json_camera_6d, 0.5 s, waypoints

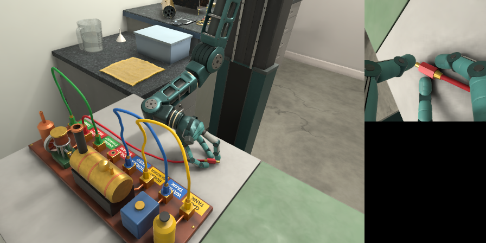R 91 118 775, 59 77 22, -69 34 64, 31, tips 0 -24 152, 21 12 152, -21 12 152. Base. Camera 581, 5 -79 -61
{"arm": {"position": [0.091, 0.118, 0.775], "rotation": [-0.418, 0.532, -0.737, -0.690, 0.342, 0.638], "gripper": 0.031, "thumb": [0.000, -0.024, 0.152], "index": [0.021, 0.012, 0.152], "middle": [-0.021, 0.012, 0.152]}, "base": [0.000, 0.000, 0.000]}

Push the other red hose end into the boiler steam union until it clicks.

{"arm": {"position": [0.091, 0.120, 0.777], "rotation": [-0.394, 0.541, -0.743, -0.695, 0.354, 0.626], "gripper": 0.030, "thumb": [0.000, -0.022, 0.152], "index": [0.020, 0.011, 0.153], "middle": [-0.021, 0.012, 0.152]}, "base": [0.000, 0.000, 0.000]}
